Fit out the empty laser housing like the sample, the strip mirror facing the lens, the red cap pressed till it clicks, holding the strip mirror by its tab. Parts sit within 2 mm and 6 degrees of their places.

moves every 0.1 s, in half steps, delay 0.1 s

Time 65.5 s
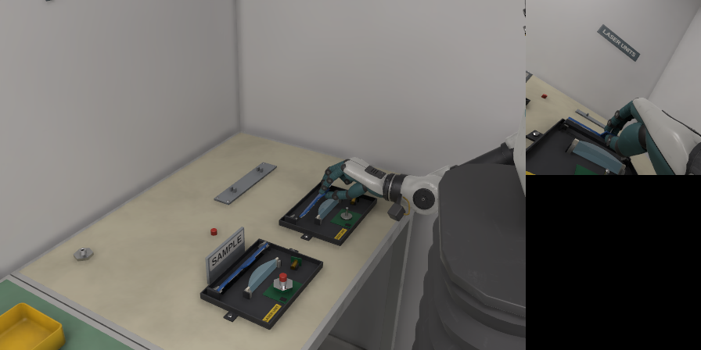C529 R534653509434565538448424539000t515538624i524552625m507554626r490543558l479541552e639594470

R496498499
R496500501
R496502501m499496497
R496502501
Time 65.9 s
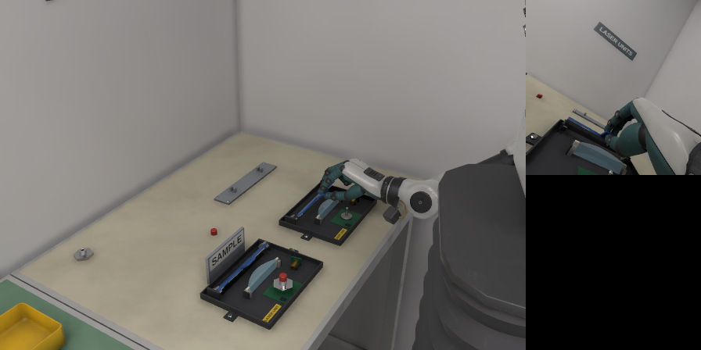C529 R533654509434564540450423540000t515538624i524552625m507554626r490543558l479541552e638596468

R495500503
R497500503
R497500503
R496500501
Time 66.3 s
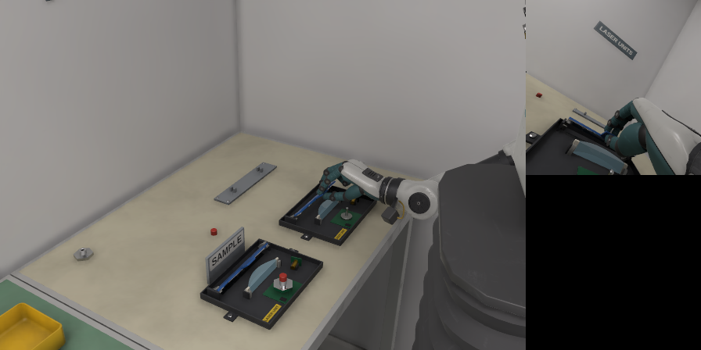C529 R533655510434564540450423540000t515538624i524552625m506553625r490543558l479541552e638596468

R494502500503502499500
R492504498503504499500
R492504500503504499500
R490504499503504497500
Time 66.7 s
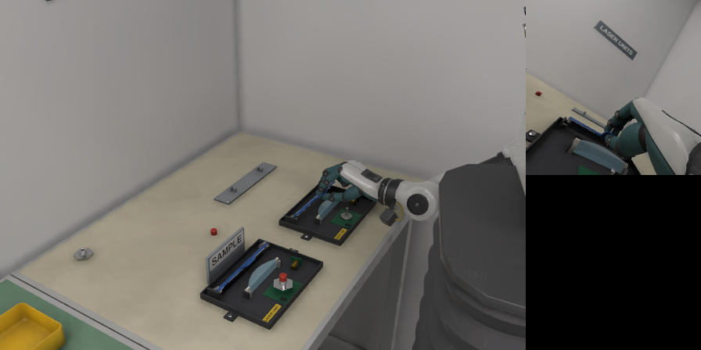C529 R532655510435563542451423540000t515538624i524552625m506553624r490543558l479541552e637598467

hold
hold
R493502502t502507498m500497499
hold
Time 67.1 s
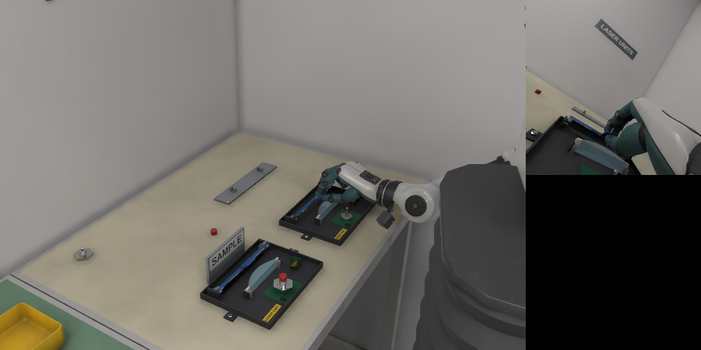C529 R532655510436563544450423540000t515538624i524552625m506553624r490543558l479541552e636598466

hold
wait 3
R498498499
R501496498
R501492496m500498500
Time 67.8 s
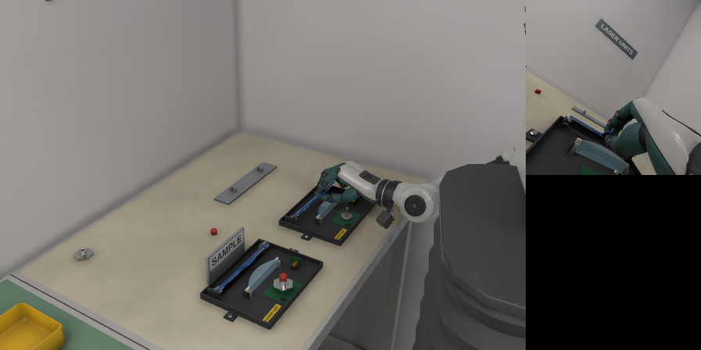C529 R532655510436564544450423540000t515538624i524552625m506553624r490543558l479541552e636598466

R504490493
R504490493
R504492495
hold
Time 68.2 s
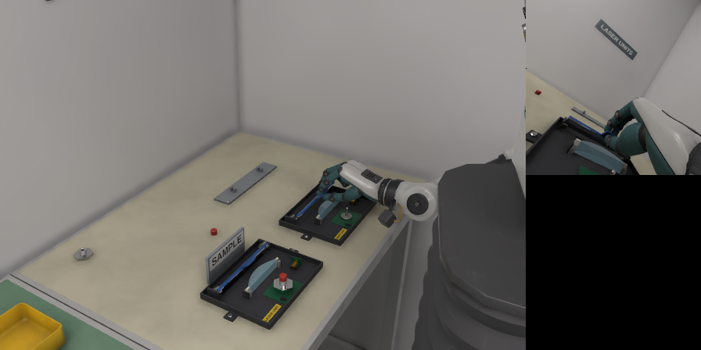C529 R533654509437564544450423540000t515538624i524552625m506554625r490543558l479541552e638597466

hold
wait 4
R496498499
hold
R496498499499498502500
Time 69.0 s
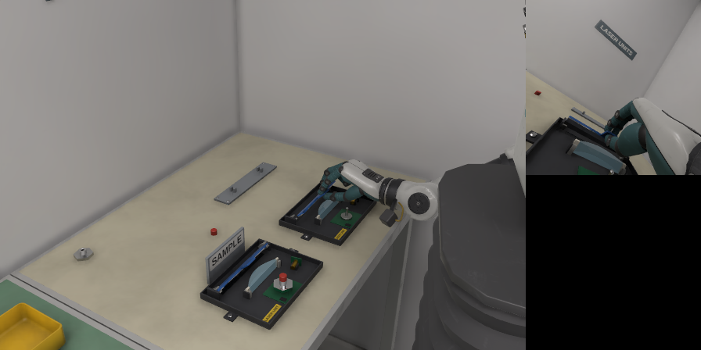C529 R533654509436564544450423540000t515538624i524552625m506554625r490543558l479541552e638597466

R496498499
R496500501
R495502503
R497502503t501508498i499497499m500496498
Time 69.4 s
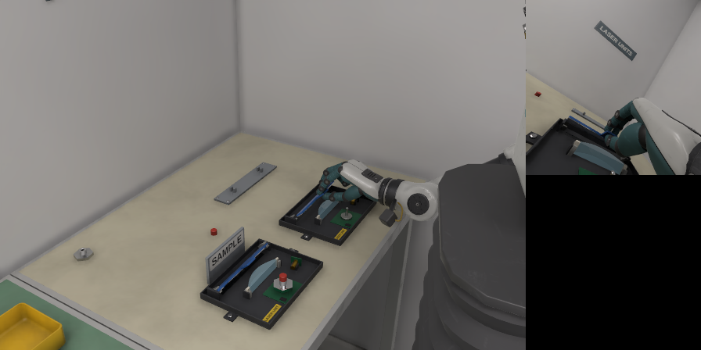C529 R532654510435563543451423540000t515538624i524552625m506554625r490543558l479541552e637597467

R499500504
R497500503501502498500
R496500501
R494502500501502498500
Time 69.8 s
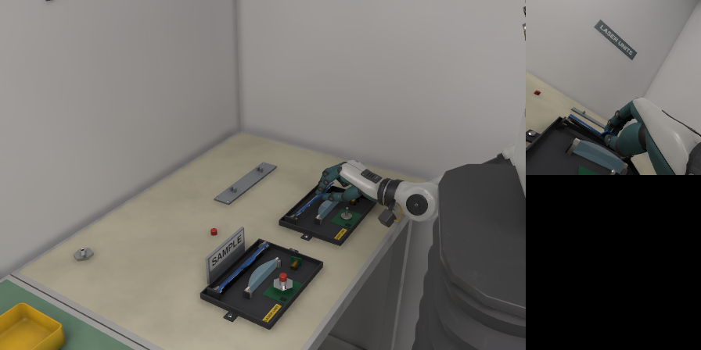C529 R532655510436563544450423540000t516538625i524553626m506553625r490543558l479541552e637598466

R492504500503504499500
R492504500503504499500
R494504500503502497500
hold
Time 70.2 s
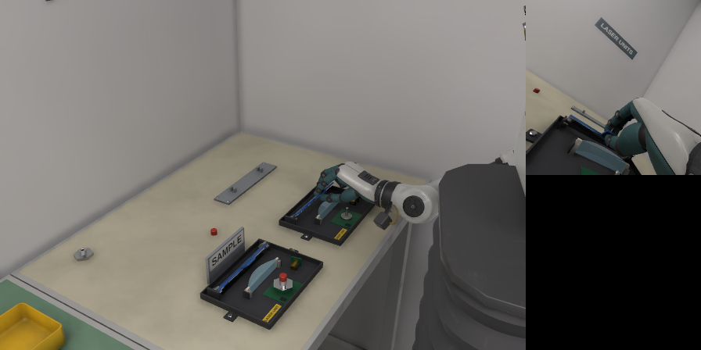C529 R531656510438563546451423540000t515538625i524553626m506553625r490543558l479541552e636599465

hold
R494502500500502500500
hold
hold
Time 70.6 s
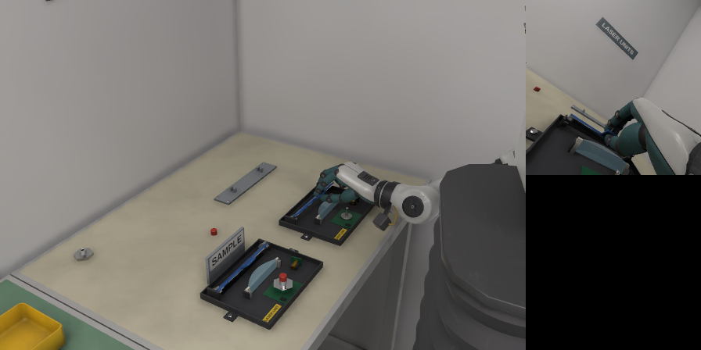C529 R531656510438563547450423539000t515538624i524553626m506553625r490543558l479541552e636600465

R498498499
R501494498
R504490495
R507488492
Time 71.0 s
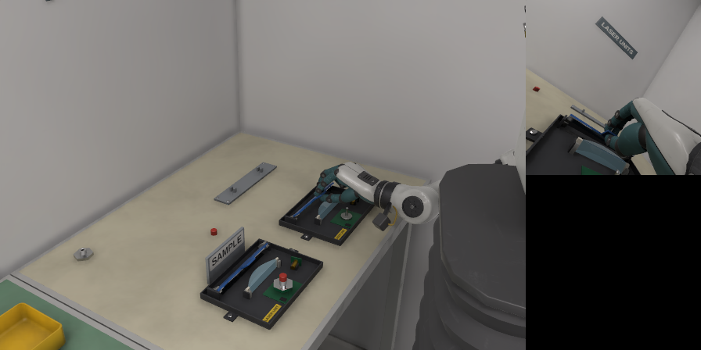C529 R531656510438563547451423540000t515538625i524553626m506553625r490543558l479541552e636599465

R507488492
hold
R501494498
hold
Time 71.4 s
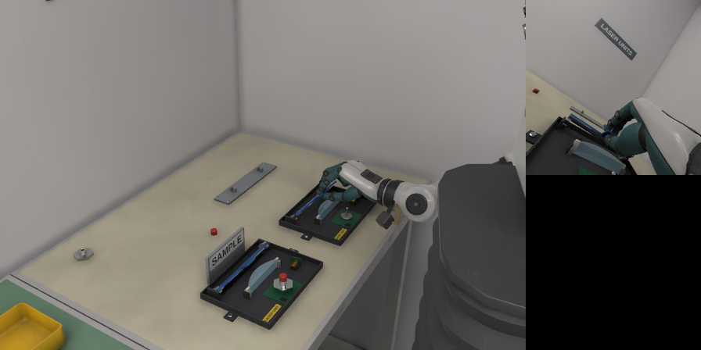C529 R533654509438563547451423540000t515538625i524553626m506553625r490543558l479541552e638598465

hold
hold
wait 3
R496500499500496500500t500508497m500497499
R496500499501492498500
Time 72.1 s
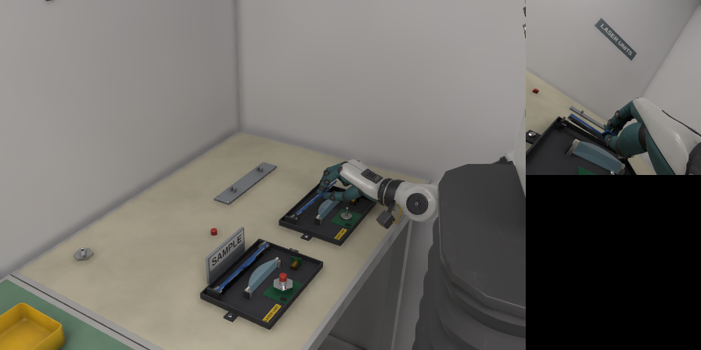C529 R533654509438563547451423540000t515538625i524553626m506553625r490543558l479541552e638598465

R496500499499492497500
R496500499499494497500
R496500501
R494500500
